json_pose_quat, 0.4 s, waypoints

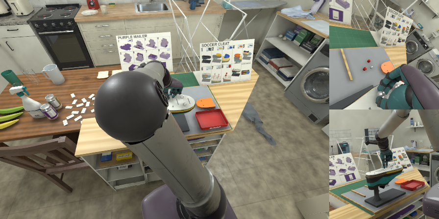R 524 -68 229, -1 1 -100, 47 -88 -2, 10, tips 16 33 124, 24 56 125, 6 58 125, -10 40 60, -21 40 54. Base. Camera 16 131 754, 62 -21 -76, -31 -95 0
{"arm": {"position": [0.524, -0.068, 0.229], "rotation": [0.008, -0.971, -0.240, 0.002], "gripper": 0.010, "thumb": [0.016, 0.033, 0.124], "index": [0.024, 0.056, 0.125], "middle": [0.006, 0.058, 0.125], "ring": [-0.010, 0.040, 0.060], "little": [-0.021, 0.040, 0.054]}, "base": [0.000, 0.000, 0.000]}

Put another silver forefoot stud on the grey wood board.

{"arm": {"position": [0.523, -0.068, 0.229], "rotation": [0.004, -0.829, -0.559, 0.000], "gripper": 0.000, "thumb": [0.015, 0.044, 0.121], "index": [0.023, 0.052, 0.124], "middle": [0.006, 0.052, 0.123], "ring": [-0.010, 0.041, 0.057], "little": [-0.021, 0.041, 0.051]}}
